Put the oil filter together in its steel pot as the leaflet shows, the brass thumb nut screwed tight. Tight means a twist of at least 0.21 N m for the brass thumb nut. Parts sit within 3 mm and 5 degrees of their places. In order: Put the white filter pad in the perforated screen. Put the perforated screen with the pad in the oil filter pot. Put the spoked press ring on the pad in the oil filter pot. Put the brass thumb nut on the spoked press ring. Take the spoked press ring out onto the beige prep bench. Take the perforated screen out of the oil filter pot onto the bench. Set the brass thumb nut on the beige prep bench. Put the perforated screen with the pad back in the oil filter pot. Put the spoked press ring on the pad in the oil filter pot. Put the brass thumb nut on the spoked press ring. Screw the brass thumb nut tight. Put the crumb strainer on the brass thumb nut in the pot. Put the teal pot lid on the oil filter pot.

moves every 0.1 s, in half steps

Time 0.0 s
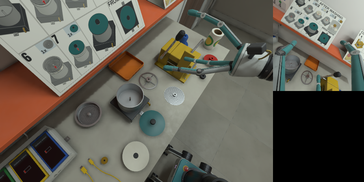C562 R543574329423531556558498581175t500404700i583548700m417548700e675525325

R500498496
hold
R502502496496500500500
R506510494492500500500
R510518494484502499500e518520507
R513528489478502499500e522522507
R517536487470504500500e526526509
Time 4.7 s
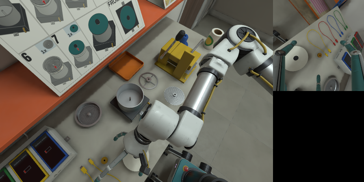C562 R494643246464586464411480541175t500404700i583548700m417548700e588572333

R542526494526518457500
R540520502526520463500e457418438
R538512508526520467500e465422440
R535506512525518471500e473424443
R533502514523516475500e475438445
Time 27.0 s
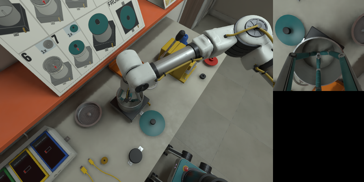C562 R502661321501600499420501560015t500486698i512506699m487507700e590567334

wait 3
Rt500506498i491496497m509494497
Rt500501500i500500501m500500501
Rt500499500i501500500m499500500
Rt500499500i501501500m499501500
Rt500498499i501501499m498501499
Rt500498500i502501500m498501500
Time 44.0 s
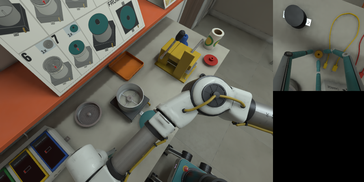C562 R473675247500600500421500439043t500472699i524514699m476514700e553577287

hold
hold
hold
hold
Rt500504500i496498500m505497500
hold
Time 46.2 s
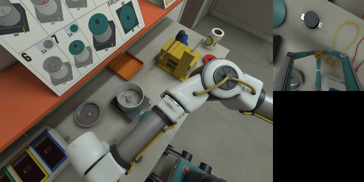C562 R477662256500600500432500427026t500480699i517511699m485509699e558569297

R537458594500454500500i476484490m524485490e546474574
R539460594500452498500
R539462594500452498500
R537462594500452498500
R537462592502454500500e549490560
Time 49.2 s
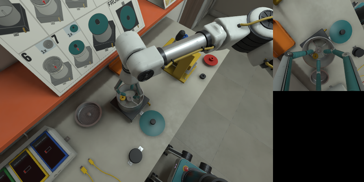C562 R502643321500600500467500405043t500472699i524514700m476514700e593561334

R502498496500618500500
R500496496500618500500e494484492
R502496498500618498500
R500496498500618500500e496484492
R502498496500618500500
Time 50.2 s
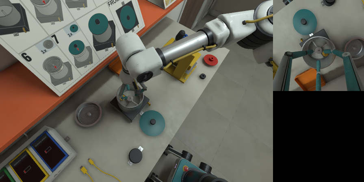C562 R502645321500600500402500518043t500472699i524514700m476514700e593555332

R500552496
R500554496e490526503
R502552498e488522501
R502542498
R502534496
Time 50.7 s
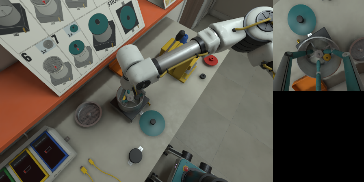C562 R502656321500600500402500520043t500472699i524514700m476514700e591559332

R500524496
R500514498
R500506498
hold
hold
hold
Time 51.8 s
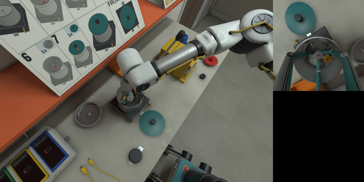C562 R502659321500600500402500519030t500479700i519511700m482511700e590561333

Rt500505500i495497500m501499500
Rt500503499i495497498m505497498
Rt500508497i489493495m512493495
Rt500513495i483489493m518489493
Rt500514495i482489493m518489493
R502494496t500513496
R502488496
R502482496
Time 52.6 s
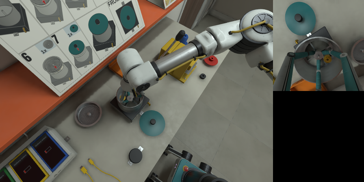C562 R502659321500600500402500519027t500480699i517511699m483510699e591561333

R502474498
R502472498
R500470498
R500468498
R500460496
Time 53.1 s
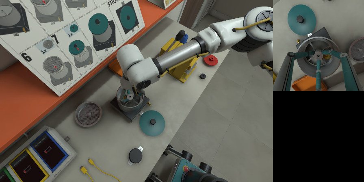C562 R502654321500600500402500520027t500480699i517510699m483510699e591559333

R502450496
R502440496
R502434498e500472492
R500436498
R500444496
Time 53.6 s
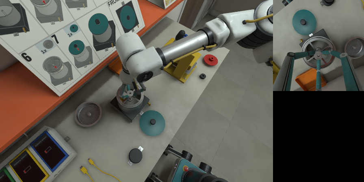C562 R502642321500600500402500520027t500480699i517510699m483510699e593554332

R500460496
R502476496
hold
hold
hold
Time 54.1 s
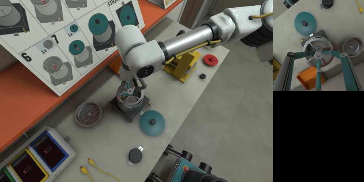C562 R502638321500600499402500519027t500480699i517510699m483510699e593552331

R519494513
R540494530502504500500
R569494555502506500500e564496537
R590494570500510500500e586498546
R602496581500510500500e601502549
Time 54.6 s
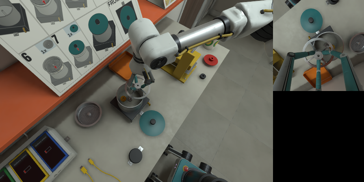C562 R513637331500600500403500523027t500480699i517510699m483510699e603551336

R605500587500510498500e603512547
R597520587500510498500e590524541
R580546586500508498500e574534534
R556578577500506498500e543542526
R530602569
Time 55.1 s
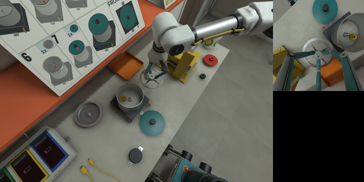C562 R531646349500600500404500529027t500480699i517510699m483510699e621556345

R511616560
R503618552
R502606540e482554507
R503588528e482542503
R503564514
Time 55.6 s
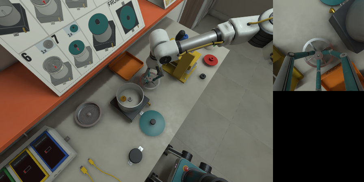C562 R532670359501600499404501529027t500480699i517510699m483510699e619567347

R502542504
R500522498
R500508496i483488493m516488493
R500500498
hold
hold
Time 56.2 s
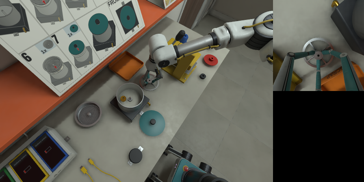C562 R532675360501600500404501529027t500480699i517510699m483510699e618570347

hold
hold
hold
R502494496
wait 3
Rt500510497i488491495m512492496
Rt500503499i496497499m504497499
Rt500499500i500501500m499500500
Rt500499500i501501500m499501500
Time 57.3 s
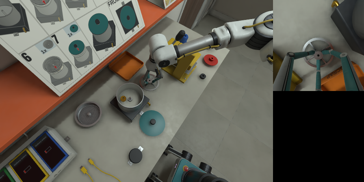C562 R532675360501600500404501529029t500479699i518510700m482510699e618570347

Rt500499500i501501500m499501500
Rt500498500i502501500m498501500
Rt500496500i505502500m496502500
Rt500496500
hold
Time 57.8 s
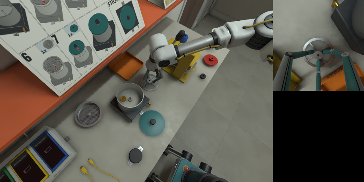C562 R532674360500600500404501529039t500474699i523513700m478513699e618570347

Rm499501500
hold
R500496498
R500492498
R500478496
R502460496
R502436496
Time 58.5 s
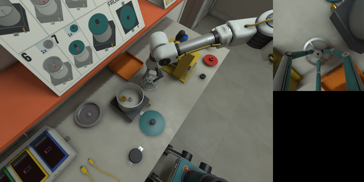C562 R532671360500600500404500529041t500473699i523513700m477514700e618569347

R502416498e514470497
R500394496e514460495
R495382490t500499500i499500500m501499500e508454492
R480384469500498500500t500500501m500499500e493452486
R463400446500496500500t500502500i499499500m501499500e471460481
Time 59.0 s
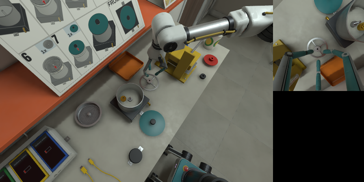C562 R530649357500600500404500529040t500473700i523513700m477513700e621560346

R442426423500494500500t500504499i495497499m505497499e449464475
R431448409500494500500t500502500i498499500m502499500
R425466400500492500500t500504500i495497499m505498499
R425474396500492500500t500500501i500500501m500501501
R425478396500492500500t500501500e420488460
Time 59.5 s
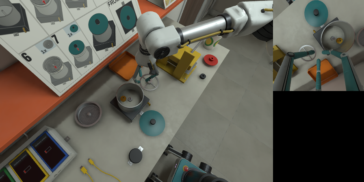C562 R515639338500600500403500524032t500477700i519511699m481511699e608554340

R427482398500492500500i500500501m500499500e420488456
R431496407500492500500i500500499m500499500e424498458
R442514419e436510465
R463544446i501500500e453524480
R481562471e474530493
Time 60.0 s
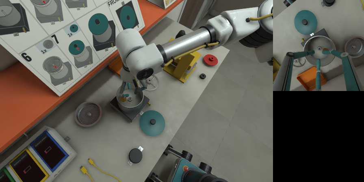C562 R502642322501600500402501520032t500477699i520511699m481511700e593553332

R495564488
R500554496
R500534498
R502518496
hold
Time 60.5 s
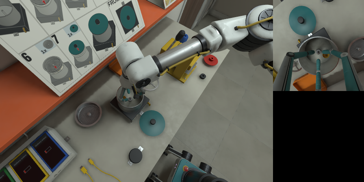C562 R502652321500600500402500520032t500477699i520511700m481511700e591558332

R502500496
R500498498500498500500
hold
hold
hold
R502508496500494500500i499500500m501500500
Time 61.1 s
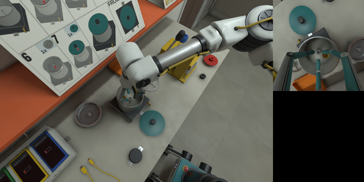C562 R502652321500600500402500519032t500477699i520511700m481511700e591559332

R502520496500488500500t500504499i494497498m507497498
R502532498500484500500t500502500i498499500m501500500
R502534498500484500500t500504499i495497498m505497498
R502532498t500499501i502501501m497501501
R502528498
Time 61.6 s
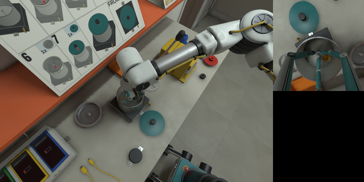C562 R502658321500600499400501510023t500481699i515509698m485509698e591562333

R500520498
R500510498
hold
hold
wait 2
Rt500506500i496498500m505498500
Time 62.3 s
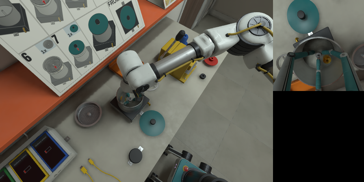C562 R502661321500600500400500509029t500479700i518510699m482510700e590564333

hold
Rt500506500i496498500m505498500
Rt500506500i496498500m504497500
Rt500501500i496497500m500499500
Rt500505498i495497498m505497498
Rt500512495i487492494m514491494
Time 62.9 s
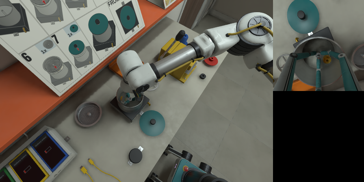C562 R502661321500600499400500509017t500485700i513508700m487508700e590564333

Rt500519492i479488490m523487490
R500490498t500521492i477486489m524485489e498494496
R500478496
R500466496t500519493m523484489
R502460498
R502456498
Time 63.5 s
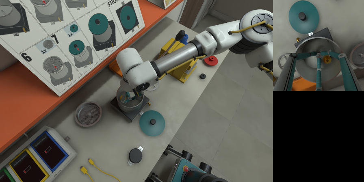C562 R502657321500600500400500509015t500487699i512508699m488508699e591561333

R502454498
R500452496
R500450498
R500448498e502478494
R502444498
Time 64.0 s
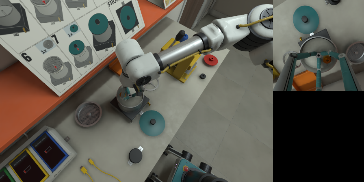C562 R502648321500600499400500509015t500487699i512508699m488508699e592557332

R502444496i478484489
R502446496
R500458496
R500472498
R500484496
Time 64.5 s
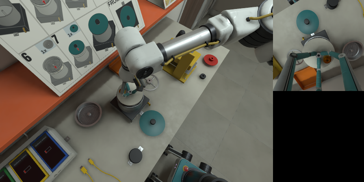C562 R502639321500600499400500509015t500487699i512508699m488508699e593553331

R502492498
hold
Rm522483489
hold
hold
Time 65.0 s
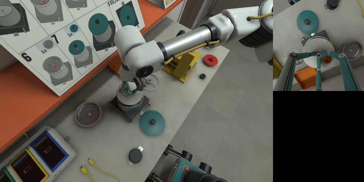C562 R502638321500600499400500509015t500487699i512508699m488508699e593553331

hold
R493496484502492502500
R483496471502482502500
R470494451500470500500e463506476
R461494438500462500500e454506468
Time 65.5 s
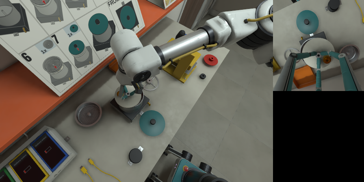C562 R499638317500600500400500498015t500487699i512508699m488508699e590553330

R454494430500458500500e446506461
R452494426500456502500
R452494426500454502500
R452494426500454502500
R454498428500454500500i478483489
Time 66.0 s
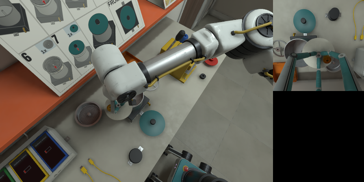C562 R488638302500600500406500466015t500487699i512508699m488508699e579555321

R454502430500454500500e447516451
R461518434500454500500
R467534440500456502500
R480558453500458502500
R490576466500462502500
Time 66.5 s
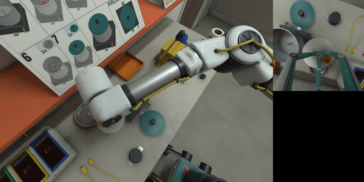C562 R481645290500600500422500437015t500487699i512508699m488508699e570560313

R499590474500464502500e480550495
R503594478500468502500
R503592480500470500500
R503588482500472500500
R503578486500478500500
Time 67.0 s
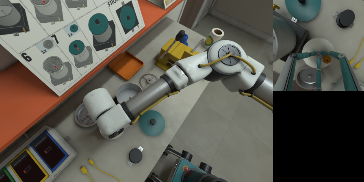C562 R481665286500600500439500421015t500487699i512508699m488508699e567571312

R503566490500486502500
R502548494e494526496
R504532496
R500516496
hold
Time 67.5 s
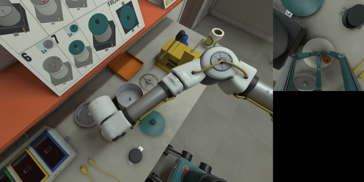C562 R481675285500600500442499418015t500487699i512508699m488508699e566576312

R502500498
hold
Rt500518494i479482489m522483489
hold
hold
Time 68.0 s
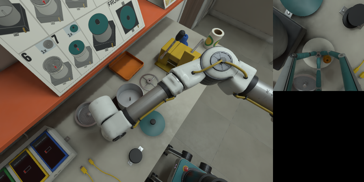C562 R481675285500600500442499418015t500486699i512507699m488507699e566577312

Rt500510497i489492495m511491495
R500492498t500501500i499501500m500501500
R500478498t500500499i500501500m499501500
R500464496500498500500
R500460494500488500500t500500499i500500499
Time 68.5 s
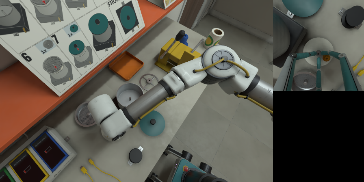C562 R481671285499600500443499418017t500486698i513508699m487509699e566575312

R497466490498476500500t500496501i503501500m497501500
R493480488496464500500t500491501i508504500m492503500
R491490486494458500500t500496500i503501500m497501500
R491496484494454500500t500494500i505503500m495502500
R489496483494454500500t500497500e489514487
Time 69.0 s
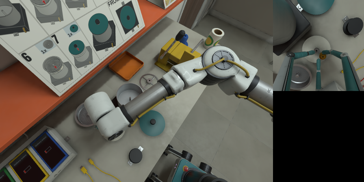C562 R479668283500600496467496406032t500477699i519511699m481511699e566576312

R489498483494454500500t500496500i504502500m496502500e489512485
R489498483492454500500t500497500e489514485
R489500485492452502500t500498500e489516487
R489500485492452502500t500498500i502501500m498501500
R491498484494454502500t500499500
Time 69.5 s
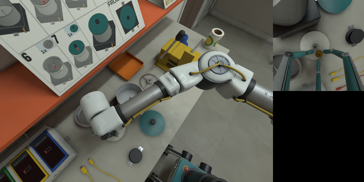C562 R476668279501600490502490400040t500473699i523513699m477513699e564578309

R491498484494458502500
R493502488496466500500
R496504492496474500500
R498502494
R500500496
